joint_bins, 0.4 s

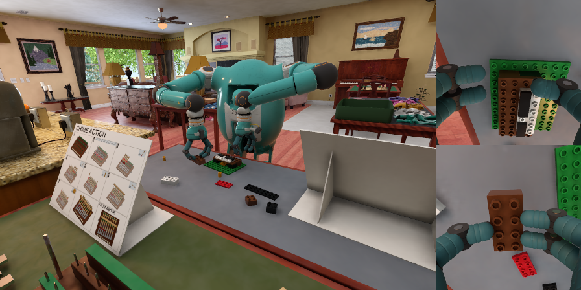R joints 78 41 -67 92 78 -88 -82, 476 -96 76, 1 0 -100, -85 53 -1, 25, tips 0 -23 131, 12 19 131, -12 19 131. L joints 92 46 -89 117 -96 74 68, 358 71 76, -1 -1 -100, 92 -39 0, 42, tips 0 30 129, 12 -29 130, -12 -29 130. Torso joints 480. Base. Camera 1238 314 436, -87 -36 -33, -37 93 -4

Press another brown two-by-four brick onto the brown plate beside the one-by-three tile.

133 109 122 168 122 118 167 20 128 128 128 128 128 128 128 128 128 123 194 125 141 139 121 69 85 128 128 128 128 128 128 128 128 128 128 128 128 128
